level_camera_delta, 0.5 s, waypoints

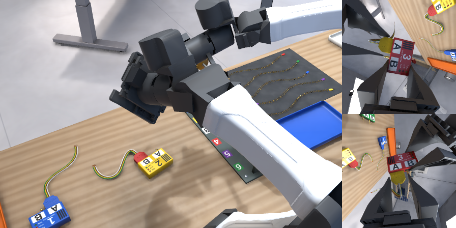R -24 514 613, -88 32 -35, -21 -92 -32, 44. L -60 501 562, -56 52 64, -42 49 -77, 50. Camera 757, 0 70 72, 100 1 0

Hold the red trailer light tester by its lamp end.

R521503499500500499500 L501501499500500499490
